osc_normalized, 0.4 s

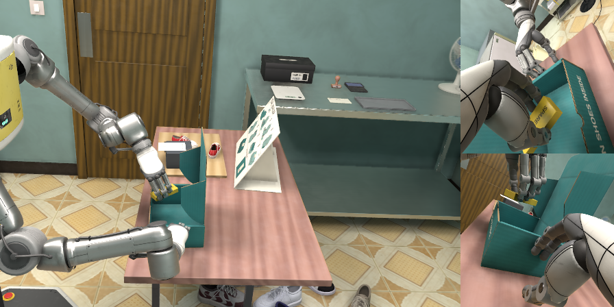R 621 -166 48, -3 56 -83, 30 80 53, 49, tips 13 18 134, 25 83 135, 6 84 135, -12 85 132. L 572 -6 140, 34 15 -93, -39 92 1, 35, tips 14 -24 134, 25 -77 136, 7 -73 135, -11 -68 131. Base. Camera 666 -1244 922, 9 89 -45, 99 -6 8

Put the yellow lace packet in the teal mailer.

[0.001, -0.003, -0.001, 0.000, 0.000, 0.000, 0.05, 0.000, 0.000, 0.000, 0.000, 0.000, 0.000, 0.000, 0.000, 0.000, 0.000, 0.000, 0.000, 0.319, -0.214, -0.323, 0.005, 0.001, -0.101, 0.61, 0.000, 0.000, 0.000, 0.000, 0.000, 0.000, 0.000, 0.000, 0.000, 0.000, 0.000, 0.000, 0.000, 0.000, 0.000]
